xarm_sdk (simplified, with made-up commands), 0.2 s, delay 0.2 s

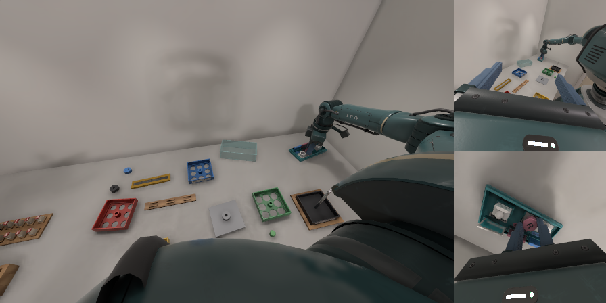R 413 -599 30, 1 0 -100, -66 75 0, 28. L 317 331 331, 32 -95 -7, -95 -32 -7, 110. Base. Head -25 45. Camera 103 -34 535, 64 -30 -71, -42 -91 0
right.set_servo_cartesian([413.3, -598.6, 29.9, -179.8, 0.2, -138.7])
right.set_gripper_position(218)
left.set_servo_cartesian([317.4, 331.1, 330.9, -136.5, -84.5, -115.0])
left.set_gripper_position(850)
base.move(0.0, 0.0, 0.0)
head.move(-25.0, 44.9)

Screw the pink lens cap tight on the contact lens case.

right.set_servo_cartesian([412.2, -598.1, 31.8, -179.8, 0.2, -97.4])
right.set_gripper_position(333)
left.set_servo_cartesian([317.6, 330.7, 331.1, -136.6, -84.5, -114.9])
